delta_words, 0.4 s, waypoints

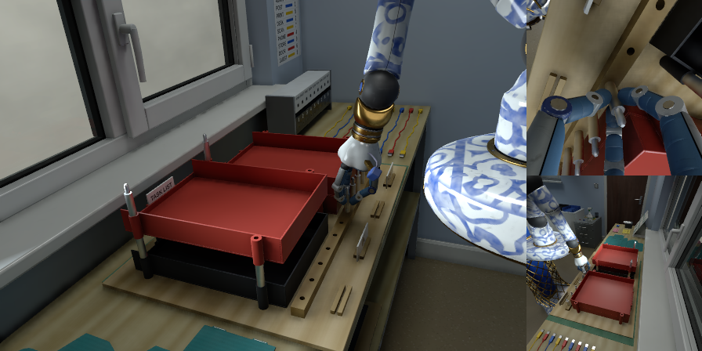R 152 454 821, -22 97 10, -88 -24 40, 9, tips 0 -12 146, 12 6 146, -10 6 146. Base. Camera 519, -4 42 90, 100 8 0

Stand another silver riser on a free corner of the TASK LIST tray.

R up 24 close 9t500515493i481490489m519490488 B500500500
